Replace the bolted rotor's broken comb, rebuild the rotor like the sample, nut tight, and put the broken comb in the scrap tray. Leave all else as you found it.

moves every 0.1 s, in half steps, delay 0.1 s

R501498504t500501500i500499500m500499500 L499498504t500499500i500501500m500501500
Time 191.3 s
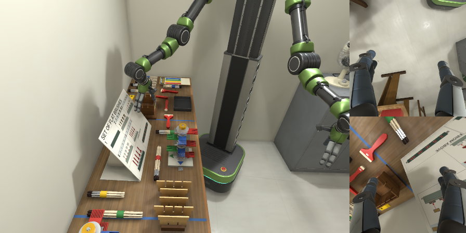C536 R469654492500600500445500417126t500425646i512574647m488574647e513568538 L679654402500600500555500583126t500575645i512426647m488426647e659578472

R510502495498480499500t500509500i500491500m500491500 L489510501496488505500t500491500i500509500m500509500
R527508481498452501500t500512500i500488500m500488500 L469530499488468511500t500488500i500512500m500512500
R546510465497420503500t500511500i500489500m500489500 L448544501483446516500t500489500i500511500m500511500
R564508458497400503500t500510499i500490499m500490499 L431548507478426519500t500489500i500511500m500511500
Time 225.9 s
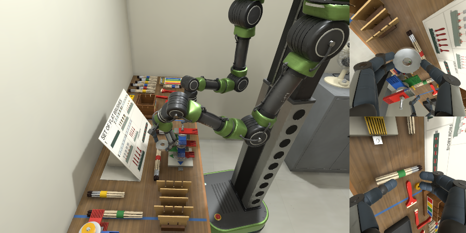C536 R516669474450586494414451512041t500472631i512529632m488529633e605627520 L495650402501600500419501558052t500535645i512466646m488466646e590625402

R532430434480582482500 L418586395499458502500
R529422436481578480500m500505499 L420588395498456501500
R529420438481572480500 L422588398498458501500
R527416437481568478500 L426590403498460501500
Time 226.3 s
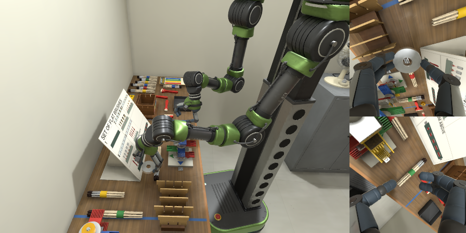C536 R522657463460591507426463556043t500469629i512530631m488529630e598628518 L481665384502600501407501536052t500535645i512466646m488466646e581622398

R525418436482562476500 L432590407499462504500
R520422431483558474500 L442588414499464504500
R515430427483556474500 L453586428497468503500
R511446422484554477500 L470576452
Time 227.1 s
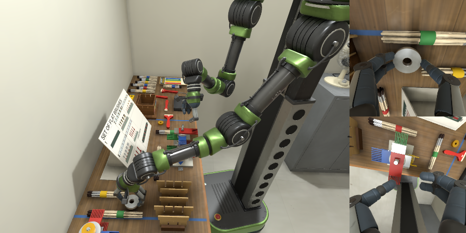C536 R526638438492600506475493597044t500469629i512530631m488530630e581627503 L467692363501600500400501508052t500535645i512466646m488466646e563612388

R465532471487548488500 L501522502t500491499i500508499m500507499
R472546488492532491500 Lt500497500i500503500m500502500
R486552498 L501504502t500501500i500499500m500499500
R498550501498506499500 Lt500502500i500498500m500498500
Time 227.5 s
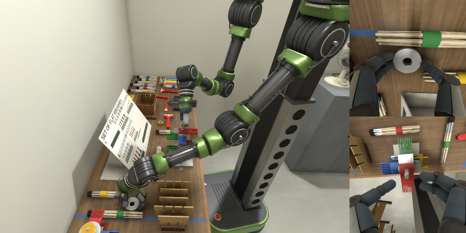C536 R521644432500600501500499600044t500469629i512530631m488530630e578627501 L466696364500600500400500508053t500536646i512465647m488465646e562611388

R501542502 Lt500503500i500497500m500497500
R501532502 Lt500504500i500496500m500496500
R501524502 Lt500506500i500494500m500494500
hold
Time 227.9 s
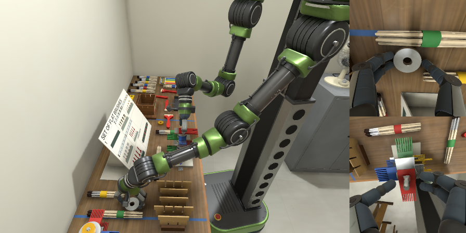C536 R521651432500600500502500600044t500469629i512530631m488530630e581627503 L466696364500600500400500508060t500540646i512462647m488462646e562611388

R502506501
Lm500498500
hold
hold
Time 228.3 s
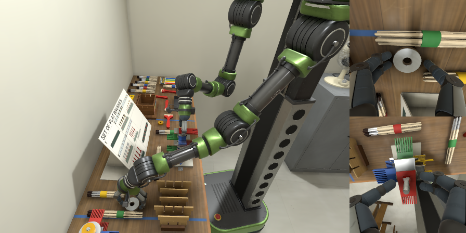C536 R521653432500600500502500600044t500469629i512530631m488530630e581627504 L466696364500600500400500508068t500543645i512458647m488458646e562611388

hold
hold
hold
L503498503
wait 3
Rt500504500i500496500m500496500
Rt500511500i500488500m500489500
Rt500505498i500496499m500496499
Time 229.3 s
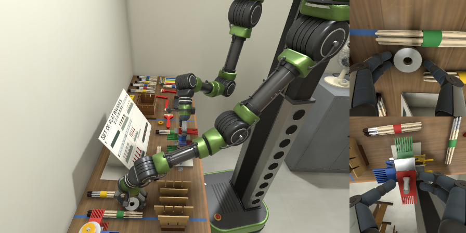C536 R521653432500600500502500600043t500469629i512530631m488529630e581627504 L467696364500600500400500508068t500543645i512458647m488458646e562611388

Rt500502500i500498500m500498500
Rt500501500i500499500m500499500
Rt500509497i500492498m500493498
Rt500502500i500497500m500497500
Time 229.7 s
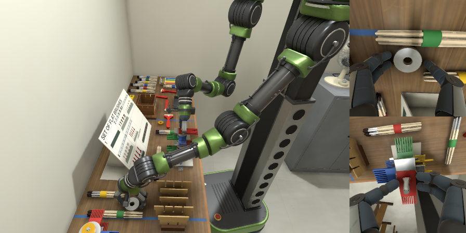C536 R521653432500600500502500600032t500475629i512524630m488524630e581627504 L467696364500600500400500508068t500543645i512458647m488458646e562611388

Rt500501500i500499500
Rt500507497i500494498m500494498
Rt500515492i500489495m500489495
Rt500516490i500487494m500487494
R501498502t500516491
R501496502
Rm500488495
R502494501t500515492i500488495
R502494501
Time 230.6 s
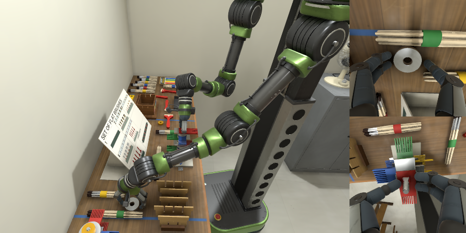C536 R521653433500600500502500600025t500479628i512521630m488521630e581627504 L467696364500600500400500508068t500543645i512458647m488458646e562611388

R502492501
hold
R502494501
hold
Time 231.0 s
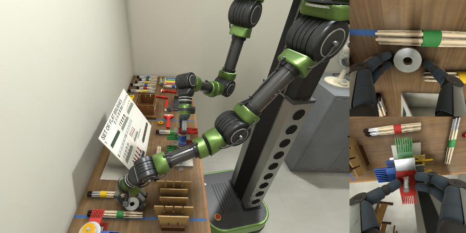C536 R521652432500600500502500600025t500479628i512521630m488521630e581627504 L467696364500600500400500508068t500543645i512458647m488458646e562611388

R501494502
R501496502t500514493m500489495
hold
hold
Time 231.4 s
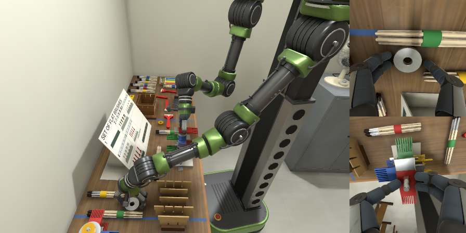C536 R521651432500600500502500600025t500479628i512521630m488521630e581627504 L467696364500600500400500508068t500543645i512458647m488458646e562611388

R502488501
R502478501t500513493i500489495
R502460501
R503448503
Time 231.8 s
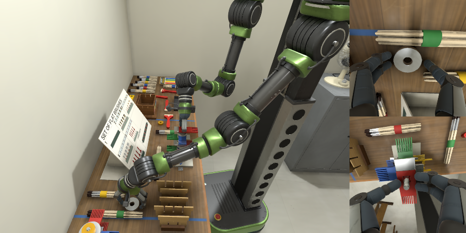C536 R521650432500600500502500600025t500479628i512521630m488521630e581627503 L467696364500600500400500508068t500543645i512458647m488458646e562611388

R501430502m500490495
R503422505500498500500
R504428516503488503500
R507448531508476507500
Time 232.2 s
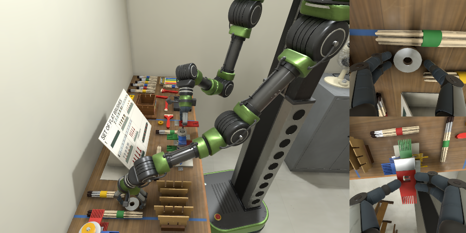C536 R521640432500600500501500600025t500479628i512521630m488521630e577626500 L467696364500600500400500508068t500543645i512458647m488458646e562611388

R511480549512464510500
R515508561514454510500
R520536568515448513500 L501496502
R523552569514444515500
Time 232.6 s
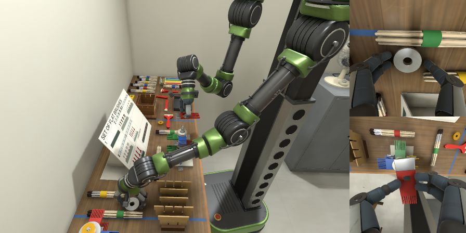C536 R522634439495600505483494598025t500479628i512521630m488521630e577626500 L467696364500600500400500508068t500543645i512458647m488458646e562611388

R526568568514440517500
R528578567513438519500
R529584565513436519500
R529586563513434520500
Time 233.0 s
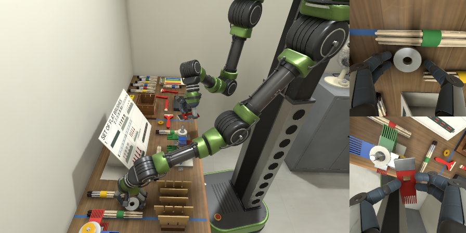C536 R525645451483598509452483586025t500479628i512521630m488521630e586628509 L466696364500600500400500508068t500543645i512458647m488458646e562611388

R529584563511430518500 L502492501
R529582565509428517500 L502484501
R524578566509424517500 L502472501
R522576567509422517500 L503458503
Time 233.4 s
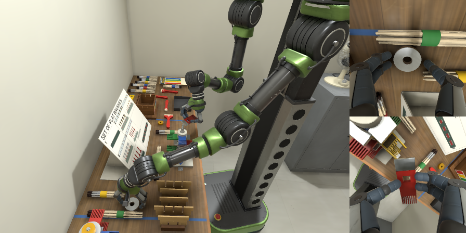C536 R530660462468595506425471560025t500479628i512521630m488521630e599628519 L466695364500600500400500508068t500543645i512458647m488458646e562611388

R519572564510420515500 L508432517501508498500
R517568563511416514500 L515410534501516498500t500496500i500504500m500504500
R510562564509412511500 L529394557501526498500t500495500i500505500m500505500
R508558565510410509500 L549394573501534498500t500495500i500505500m500505500
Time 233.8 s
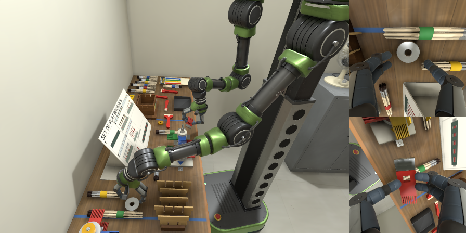C536 R532672472459591494410461518025t500479628i512521630m488521630e611626526 L467685366500600500401500512068t500543645i512458647m488458646e566614390

R504550564510408507500 L572400590501540498500t500495500i500505500m500505500
R505544562512406503500 L588408599502544501500t500492499i500506499m500506499
R499536560515404500500 L599416608502546501500t500498500i500502500m500502500
R498528558518404495500 L604424614502548501500
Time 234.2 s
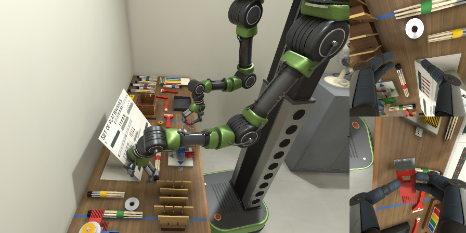C536 R533682483463590477416457468025t500479628i512521630m488521630e618624525 L477668380500600500405501533054t500536645i512465646m488464646e577620396

R494520557521404492500 L605430618501550498500
R491512553526406489500 L602436622501550498500
R490506549531410488500 L601440624501550498500
R490502547535412487500 L599444623501550498500
